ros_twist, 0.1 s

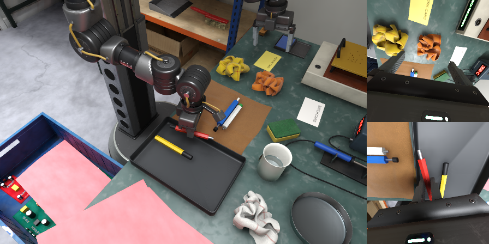R 388 -223 72, 0 0 -100, 25 -97 0, 15. L 453 200 174, 17 0 -98, 98 0 17, 110. Base. Camera 637 -634 741, -35 51 -79, 83 56 0

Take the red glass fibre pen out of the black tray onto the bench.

right_twist: {linear: {x: 0.042, y: 0.075, z: 0.013}, angular: {x: 0.00, y: 0.00, z: 0.73}}
right_gripper: {position: 0.010}
left_twist: {linear: {x: 0.000, y: 0.000, z: 0.000}, angular: {x: 0.00, y: 0.00, z: 0.00}}
left_gripper: {position: 0.110}
cmd_vel: {linear: {x: 0.000, y: 0.000}, angular: {z: 0.00}}
